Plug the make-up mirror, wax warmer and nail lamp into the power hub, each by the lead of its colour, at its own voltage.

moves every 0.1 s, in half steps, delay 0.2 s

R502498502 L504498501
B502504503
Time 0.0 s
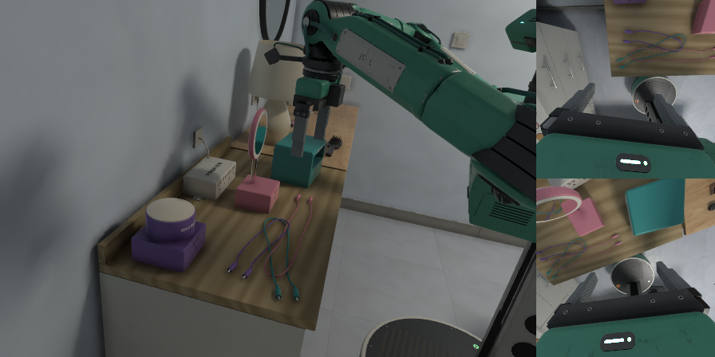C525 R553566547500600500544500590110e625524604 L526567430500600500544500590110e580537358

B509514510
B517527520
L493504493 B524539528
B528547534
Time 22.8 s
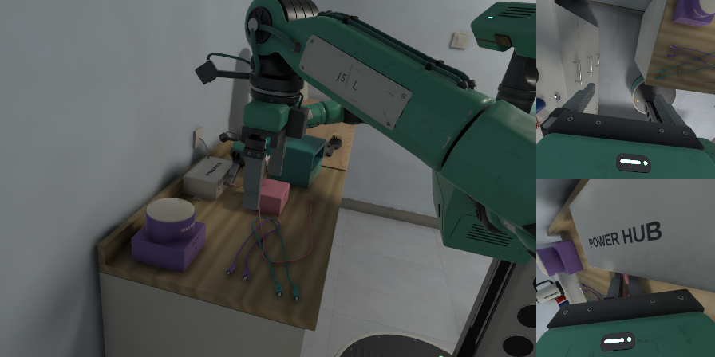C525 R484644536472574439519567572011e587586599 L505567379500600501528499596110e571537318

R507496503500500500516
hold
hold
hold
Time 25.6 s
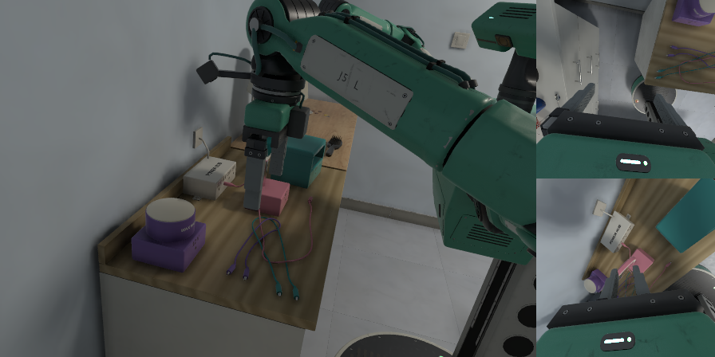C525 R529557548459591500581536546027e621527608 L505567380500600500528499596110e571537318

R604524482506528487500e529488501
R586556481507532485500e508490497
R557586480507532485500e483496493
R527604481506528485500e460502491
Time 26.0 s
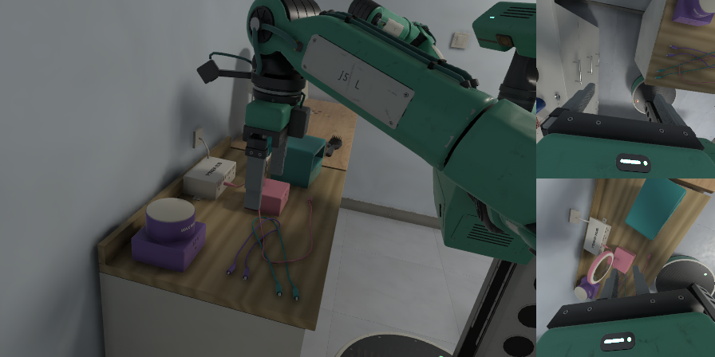C525 R551562545468594513592527529027e627524608 L506567380500600500528499596110e571537318

R507612483504526487500e445506489
R498612486502524489500e439512486
R496610487502522489500e434516483
R495610485502522489500e430520480
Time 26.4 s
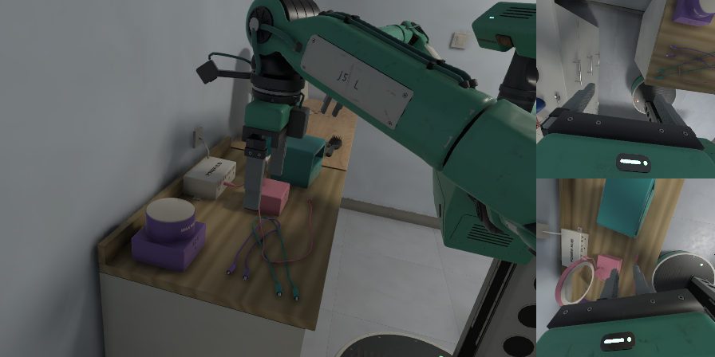C525 R553585541480596521598518511027e617525606 L505567380500600500528499596110e571537318

R495610485502522489500e427526478
R493612485500522490500e425534478
R493610485500522490500e425542476
R496610487501522492500e429544474
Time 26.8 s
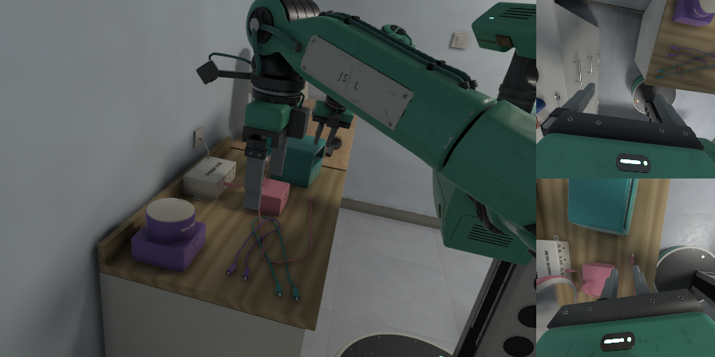C525 R552608538492597525599510495027e602530601 L505567380500600501528499596110e571537318

R496606489501522492500e435550475
R498600490501520492500e444552481
R501584494499516492500e457548483
R504562497499512494500
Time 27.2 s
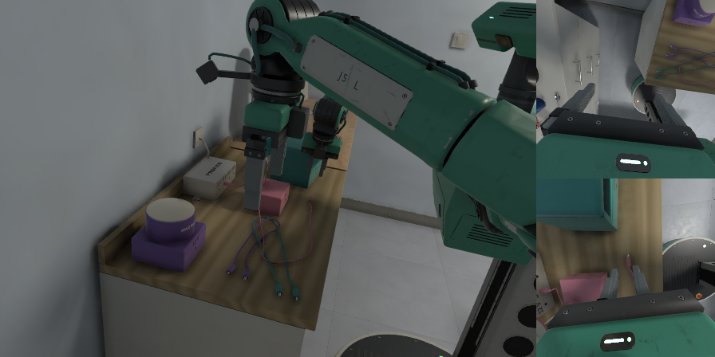C525 R550631535503596526598503479027e589540596 L505567379500600501528499596110e571537318

R502536500500508498500
R502516502
R502502502
hold
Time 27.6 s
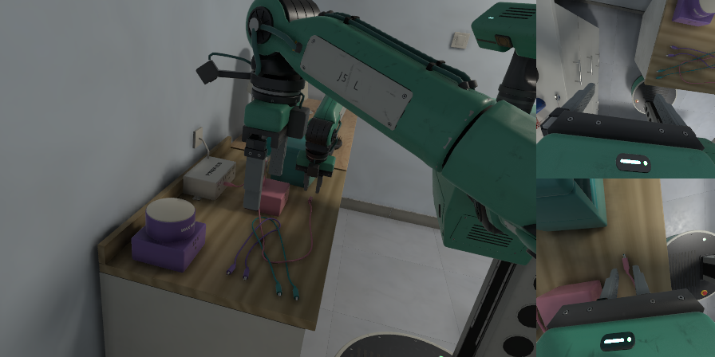C525 R550641535507596526596500473027e584545595 L505567380500600501528499596110e571537318

hold
R503512506
R506526511
R509536515
R506536511498498500500
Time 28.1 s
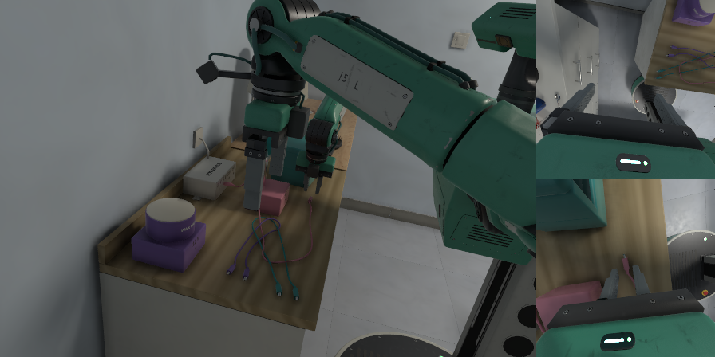C525 R551642535507596525596500473027e585547595 L505567379500600501528499596110e571537318

R505532507
R502526502
R502514500
hold
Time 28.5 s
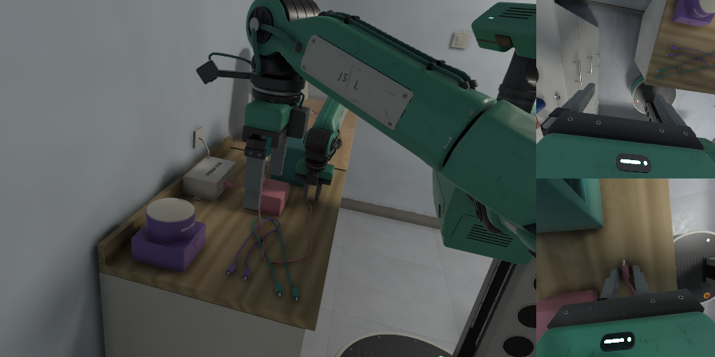C525 R551650537507597525596500474027e584551596 L505567380500600501528499596110e571537318

R502502502
R502502502500500500473
hold
hold
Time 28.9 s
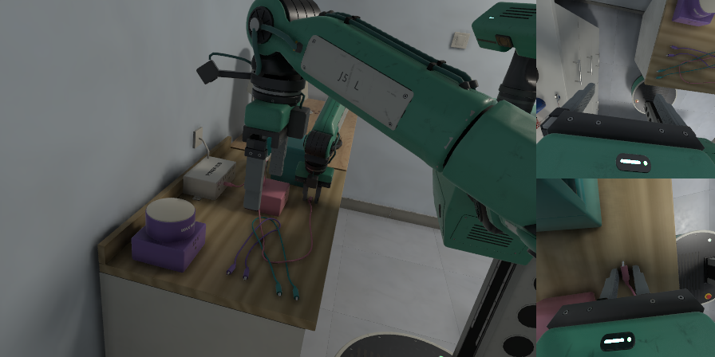C525 R551650537507597525596500474018e584552596 L505567379500600501528499596110e571537318

hold
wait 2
R502484502500496500500 L503506520504500499496
R504464499500492500500e506474499 L501516540510500498488e479510508
R504450497500482500500 L501528565515500495500e464520512
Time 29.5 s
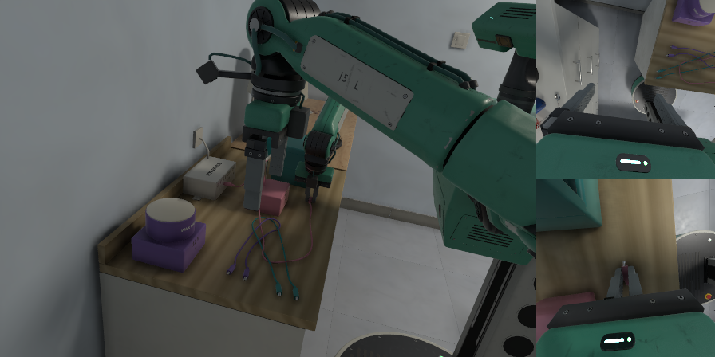C525 R551650537507597525596500474011e584552596 L505567379500600501528499596110e571537318

R505450495500470500500 L500538583519500495491
R505458495500464500500 L500542597523500494500
R507466495500462500500 L500542606525500494490
R505472493500462500500 L500544606525500494500
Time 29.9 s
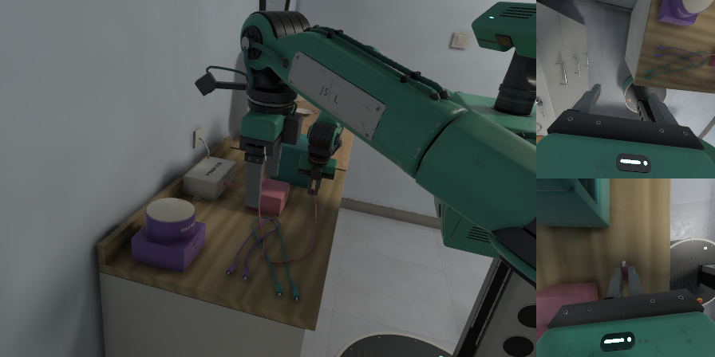C525 R552641536502597526600500490011e587544597 L505574394504599512528487595089e564540321

R503476491500462500500 L498546606525500494491e461492531
R500480490500462500500 L498546606525500494500e459492533
R498482488500462500500 L500544606525500494491e457496536
R495486485500462500500 L500544606525500494500e454504538
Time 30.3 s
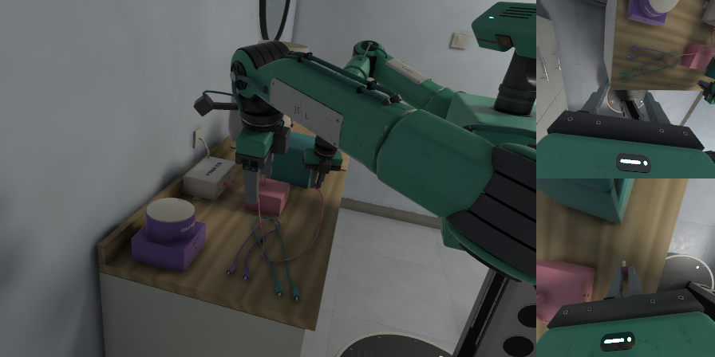C525 R552635534495597526598500518011e589541597 L504584416509595529526469591070e556538328

R495490483500462500500 L500544606527500493490e452508541
R491494481500462500500 L498544606528500495500e451512543
R489496482498462500500 L498544606526500496491e449516545
R488496480498464500500 L498544606525500494500e446524550
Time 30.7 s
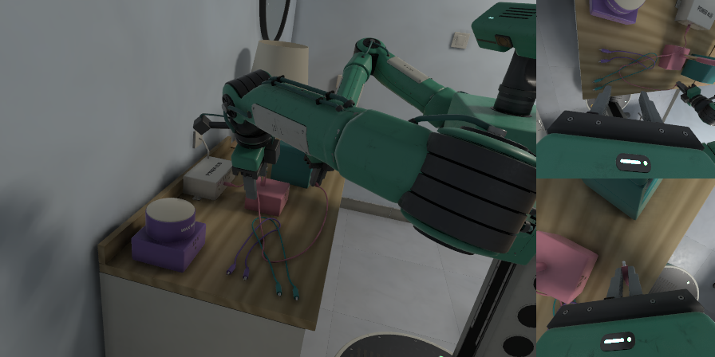C525 R551633531488597523590500544011e589540596 L504593438514588546524452584051e546540336

R488498480500464500500 L498542606525498494491e446526554
R486500478500462500500 L498542604527498493500e448534553
R484502476500462500500 L499542604528500495490e449544555
R484504476500462500500 L498544604526500496500e449554557
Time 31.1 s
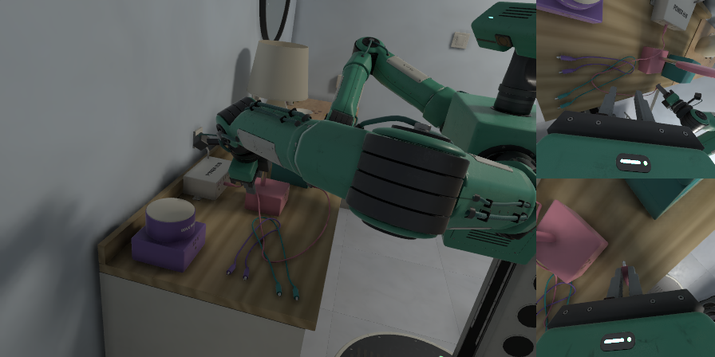C525 R548633527483597519574500567011e587539594 L503603460518577561521437575033e536545346

R484504476500462500500 L498542604525500494491e450558563
R483506474498462500500 L498542604525500494500
R483512474498462500500 L498542604525500494494e459592560
R484522476500462500500 L499544602525498494500e464606563
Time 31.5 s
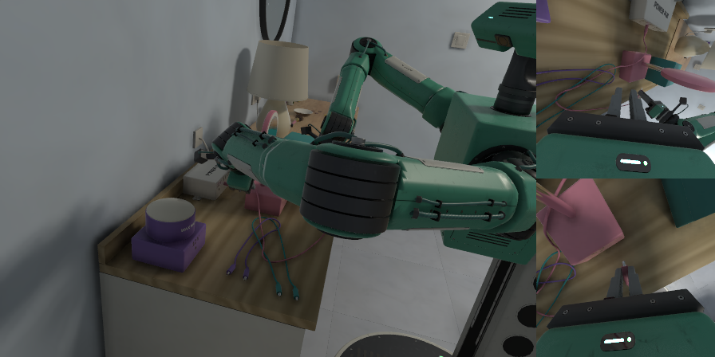C525 R544634522479597514553500585011e584540593 L502612481522564574517423562014e525556359

R484532478500466500500 L498544598526498496494e474610561
R487538486500478500500 L501540591522500496500e481598564
R493538495500490500500 L506538582516500497500
R498524500500496502500 L511534573
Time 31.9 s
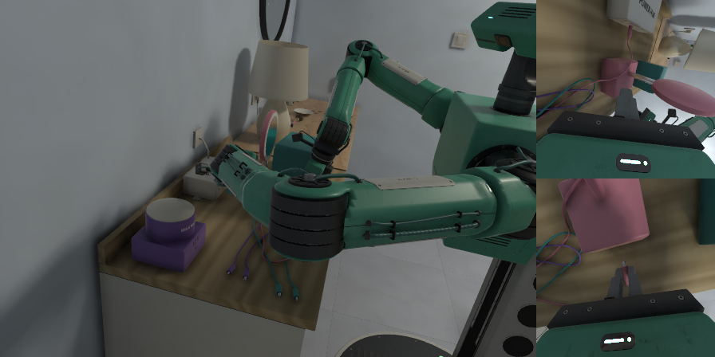C525 R540639517476597508530500595011e581544591 L502621502524549584513413547000e520577371

L515532562504498499500
R502498500 L514530546
L511532531
L509528517500500502500
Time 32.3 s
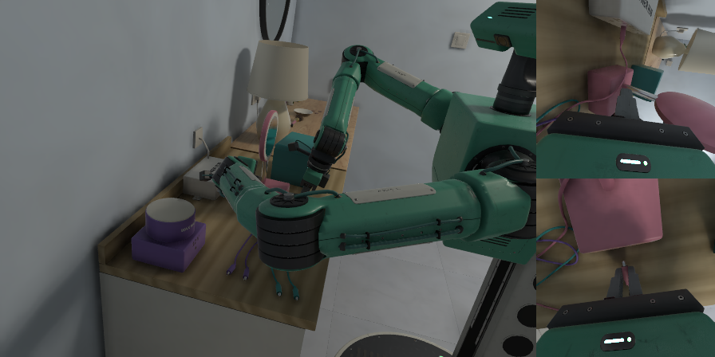C525 R540644517475597507527500596011e580546590 L504629516525544586511410543000e518586382

L507524507
L507516503
hold
hold
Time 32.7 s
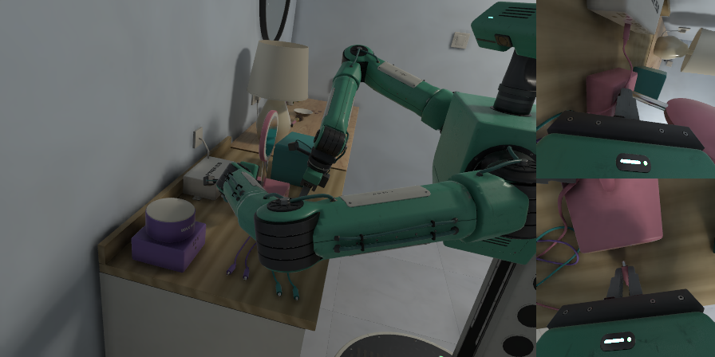C525 R540643516475597507527500596011e579546590 L505633519524543587512410542000e518589384

hold
hold
R500500502
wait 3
R493500505 L505514503
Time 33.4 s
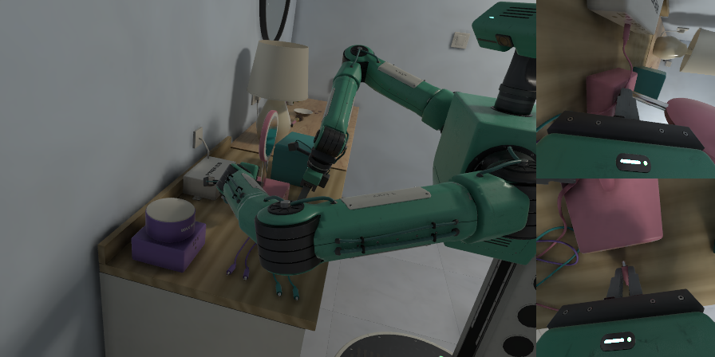C525 R539644517475597507527500596011e579546590 L505633519524543587512410541000e518589384

R483502509 L504512501
R479502510
R481500509 L504510501
R483498507
R483498505e497496496
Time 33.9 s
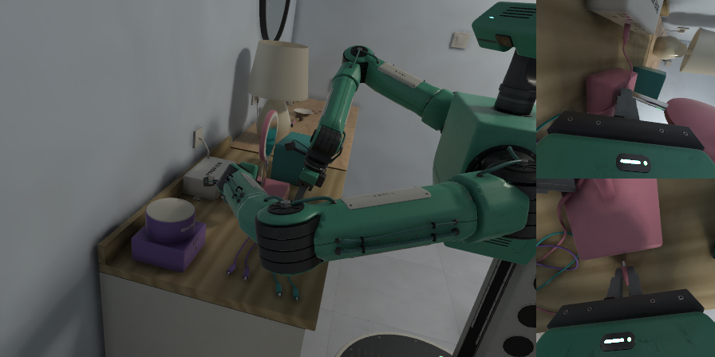C525 R536644518475597507527500596011e580547591 L505633519524543587512410541000e518589384

R483498505e497496496
R483498505e498498498
R477498508
R475498508500502502500
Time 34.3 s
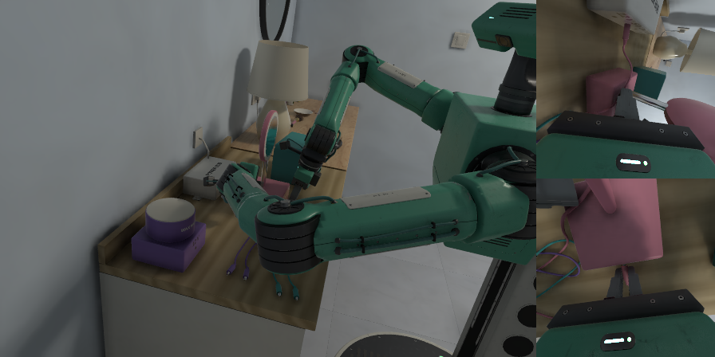C525 R533644519476597507527500596011e579546590 L505633519524543587512410541000e518589384

R477498508
hold
hold
R492498503
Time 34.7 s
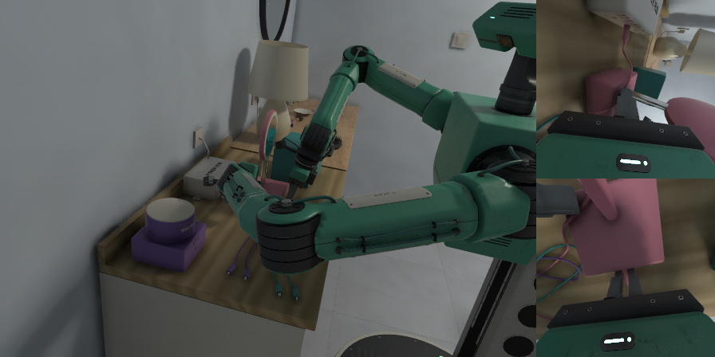C525 R531644519478597506527500596011e579547590 L504633519524543587512410541000e518589385

R498498500
R502498500
R504498499
hold
hold
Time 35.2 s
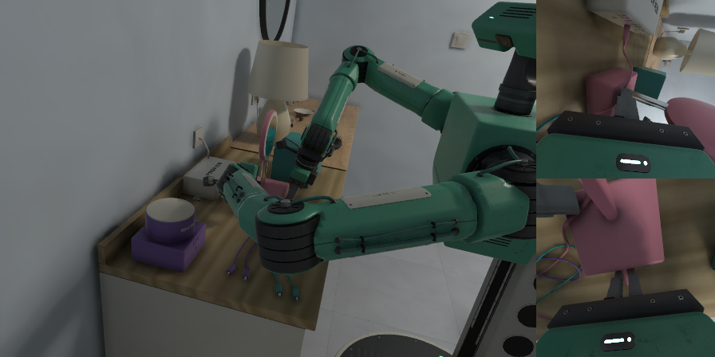C525 R531644519476597507528500596011e579547590 L504633519524543587512410541000e518589384

R504498499500500500516 L506504499
L506498499
L506498499e497486505
R502494500 L506496497e497488505
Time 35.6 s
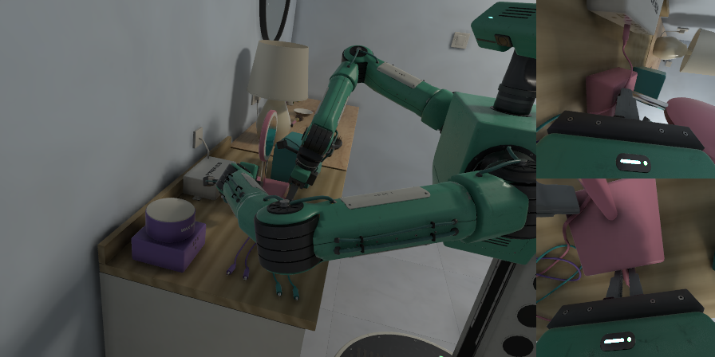C525 R532644519476597507528500596027e579547590 L504633519524543587512410542000e518588384

R510478498 L502484486
R516462497500504500500 L495470468498498500500
R518448501500516498500 L488446455494492501500
R519444507499528496496 L487432449487484504510
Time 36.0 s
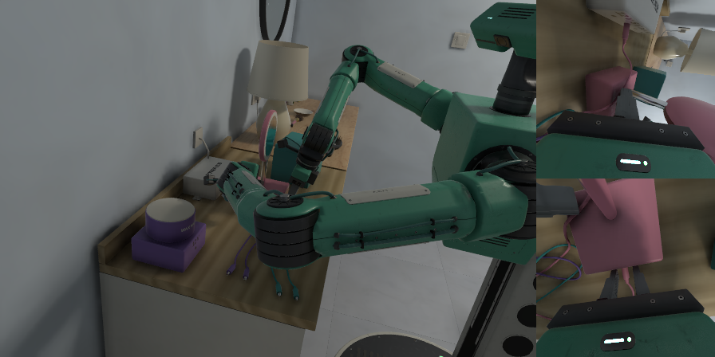C525 R533642520476597507528500596027e581544591 L504631518524544586512410542000e518585382

R514448512497536494500e514470502 L489426457481476505507e503364473
R509458515497538494494 L490432465478470504500e510344490
R505464517497538494500 L492442463478470502504e521338505
R505466517497538496500 L492454455476470500505e533342513
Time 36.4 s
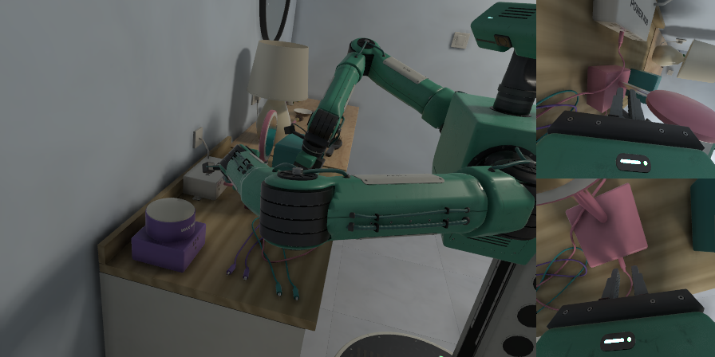C525 R536631521480598510547500588021e584538592 L502617508511553584508415553004e519559375

R505464515495538497500 L491464445476468500500e543350517
R506464513495538497496 L492474439476468500500e550368518
R507466515495538495500 L490482431477470498500e551392514
R505466515497538496497 L490488429477470496505e548414510
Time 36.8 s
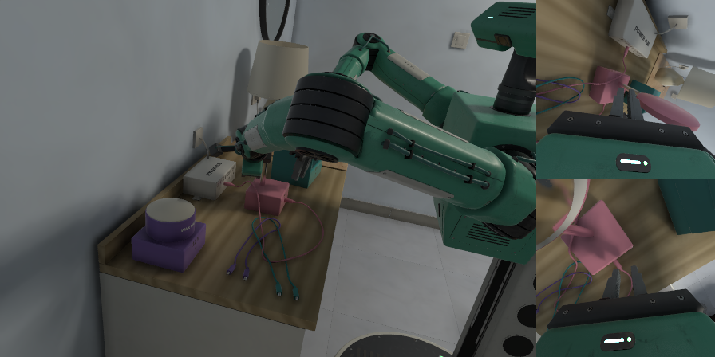C525 R536625524486598512567500574021e587535593 L500610500495565576496424565008e525534377

R502464514495538497500 L491494422477468494500e543434503
R504464513495536497500 L492496420477468494500e538450496
R504464513495538497500 L492500418476468492500e530468485
R504466513496538499496 L494502418478468490504e520484476
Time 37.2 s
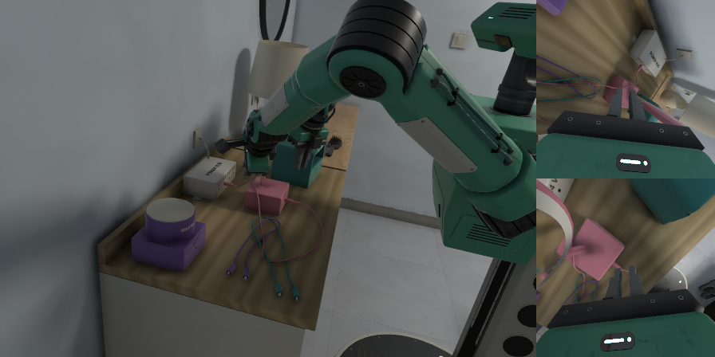C525 R537617528493599512587500550014e591532594 L497607483481578560476437574013e538511377

R504466513496538499500 L494508420478468490500e511500470
R504464513496538499500 L495510422480470489500e504512465
R504466513494538499500 L495516426480470487500e496524464
R504464513494538499500 L496518430481468485505e490530465
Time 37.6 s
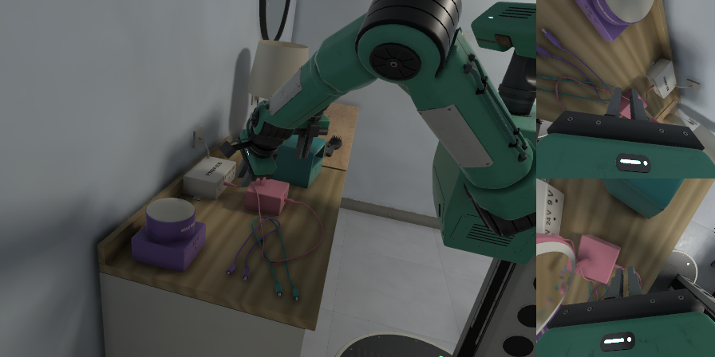C525 R537610530497599510596500528009e594530596 L496608468475587544457450575017e542508373

R504464513494538499500 L499526435481468485500e483540470
R504464513496538501497 L500534441481470485500e478546475
R502466514496536501500 L502546451483470485500e471554485
R502466514494536501494 L501558459485468482504e466560492
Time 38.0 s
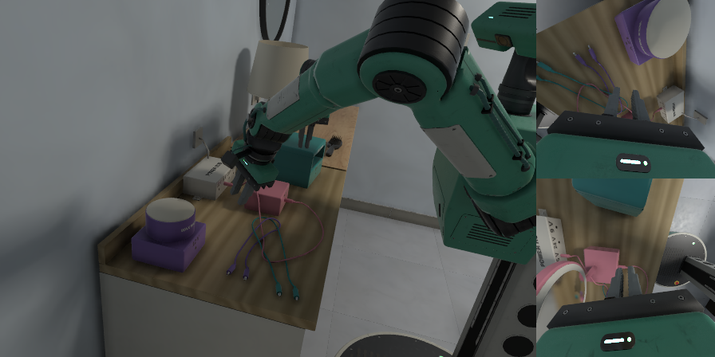C525 R538602534500600506600500497009e600527598 L495613451478595523434468568022e540517363

R504466513494538501500 L502566467487468482500e461568499
R502464514494538501500 L503570473487470482500e460574501
R502470512496532501500 L506572477489470482500e462576502
R503476508498524502500 L507570483489470482500e464580504
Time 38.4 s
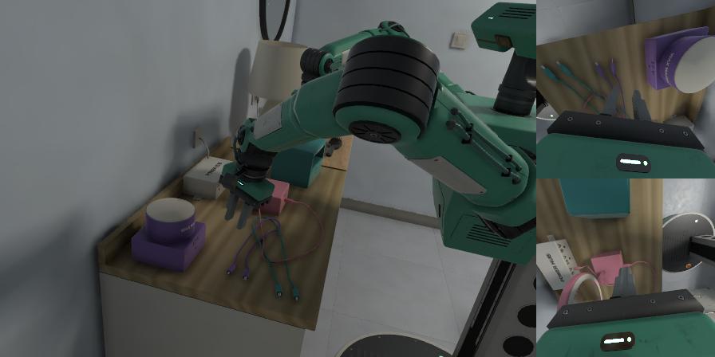C525 R538595537501600502595500470000e605525600 L495626443487599509417484554026e532530362

R503488504498512502500 L505556491493476485500e470574505
R502494502498504500500 L504540497496484489500e480558501
L504520499497492494500e489532504
hold
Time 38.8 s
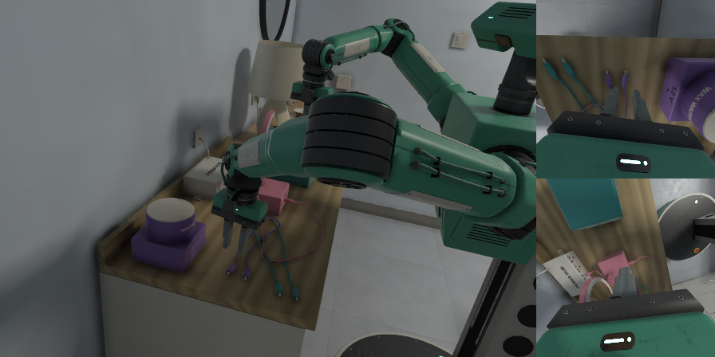C525 R538591538500600500590500456000e607524600 L495639440498600501407498538026e527544362

L502496500500500500500
L502496500
hold
hold
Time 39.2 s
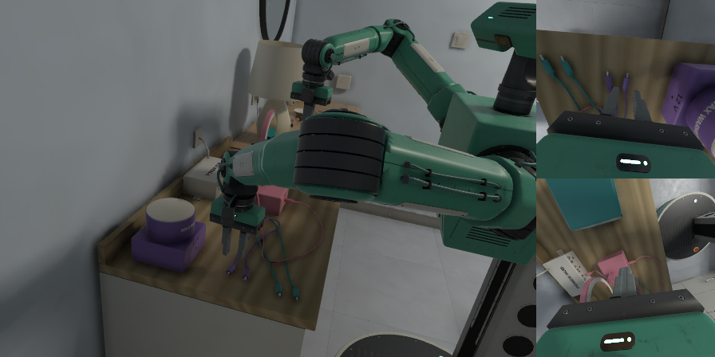C525 R538591538500600499590500456000e607524600 L496641440500600500406500535026e526546362

hold
R504500497 L504496499
hold
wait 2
L504514499e495522497
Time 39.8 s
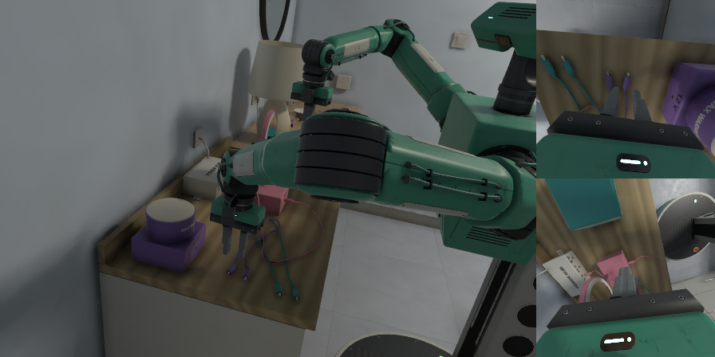C525 R539592538500600499590500456000e607524600 L496641440500600500407500536026e527545362

R502498500 L504528501e491542495
L506536499
L504536499
L504532499
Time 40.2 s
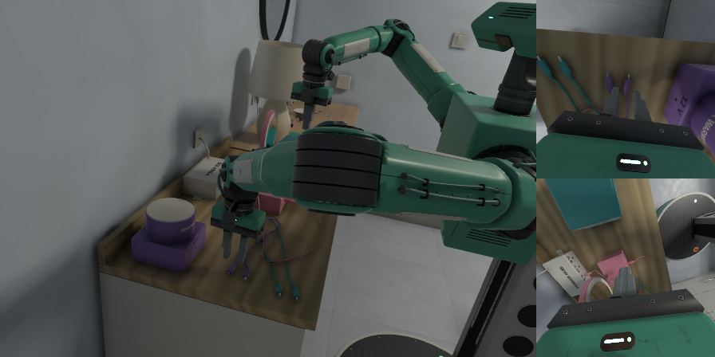C525 R538591538500600499590500456000e607524600 L496645440500600500407500536026e525551361

L502526500
L502514500
hold
hold
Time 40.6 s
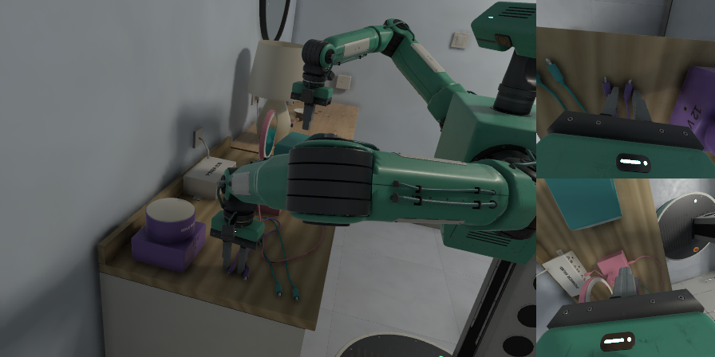C525 R539592538500600499590500456000e607524600 L497651440500600500407500536026e525554362

L502496500500500500474
hold
hold
hold
hold
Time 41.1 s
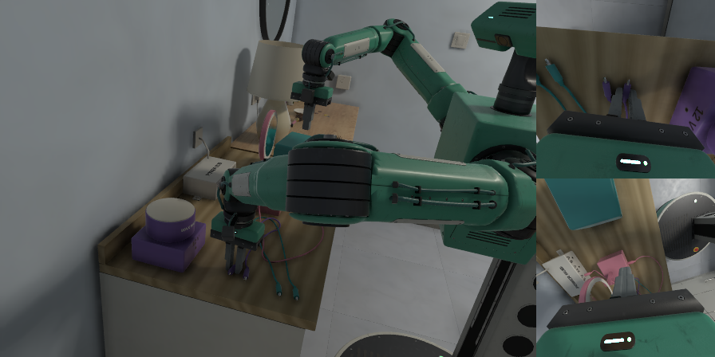C525 R539592538500600499590500456000e607524600 L497651440500600500407501536011e525554362

R502498500
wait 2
R502498500502510500500 L499478504500502502500
R502498500502522500500 L496458511501504504500
R502498500500530500500 L487448531503514508500
R502498500500534500500 L478448550506524511500e491480532
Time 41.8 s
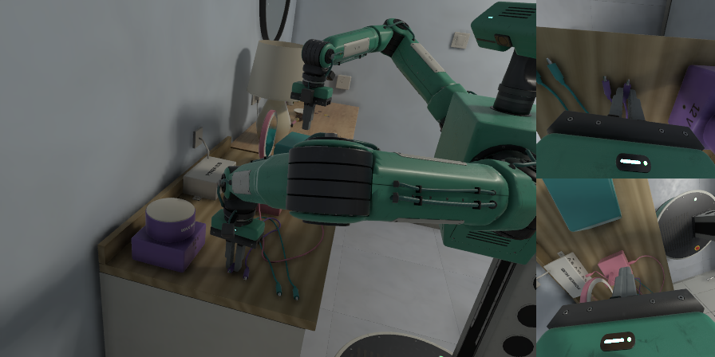C525 R538591538500600500588500452000e607523600 L496648441499600500407500536010e525553362

R502498500500536500500 L469452566506530513500e487480543
R502498500500536500500 L466460573509534515500e485488545
R502498500500536502500 L466464575511536514500e487494541
R502498500500536502500 L466462575511534514500
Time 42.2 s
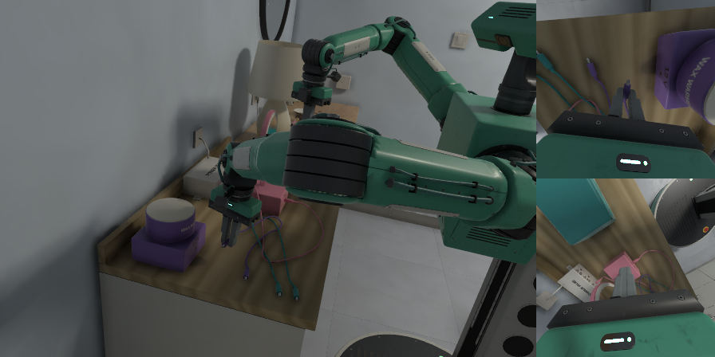C525 R538591538500600500571500429000e607521599 L490638454491599506417489555010e523548369

R504498499500536500500 L466462575511534514500
R502498500500538500500e498488490 L466462575513534514500
R502498500500538500500 L468462576514536512500
R502498498500536500500 L470462574514534512500
